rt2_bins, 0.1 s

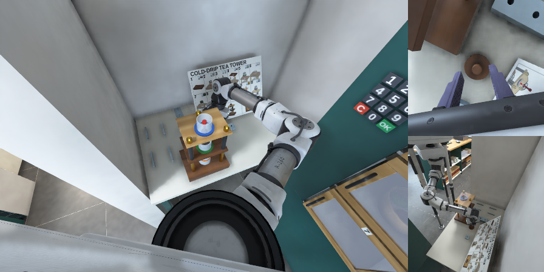R 769 45 810, -19 7 -98, 35 94 0, 44. Base. Head 9 54. Camera 242 12 1449, 58 10 -81, 16 -99 0

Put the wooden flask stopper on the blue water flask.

0 128 128 122 128 128 128 153 128 128 128 128 128
